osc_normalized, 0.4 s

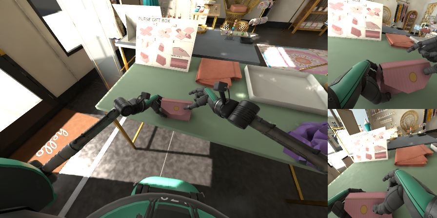R 481 -52 902, 20 75 -63, 97 -25 1, 50, tips 14 3 124, 15 93 126, 6 44 75, -10 40 66, -21 39 60. L 475 51 822, -2 -70 -71, -100 3 0, 39, tips 14 -10 124, 14 -82 125, 7 -45 63, -10 -43 56, -22 -42 51. Base. Camera 142 11 1269, 60 9 -80, 13 -99 -2

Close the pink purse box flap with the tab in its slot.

[0.005, -0.001, -0.013, -0.010, 0.009, -0.001, -0.07, 0.007, -0.001, 0.000, 0.000, 0.000, 0.000, 0.000, 0.000, 0.000, 0.000, 0.000, 0.000, 0.000, 0.000, 0.000, 0.000, 0.000, 0.000, 0.000, 0.000, 0.000, 0.51, 0.000, 0.000, 0.000, 0.000, 0.000, 0.000, 0.000, 0.000, 0.000, 0.000, 0.000, 0.000, 0.000, 0.000, 0.000, 0.000, 0.000, 0.000]
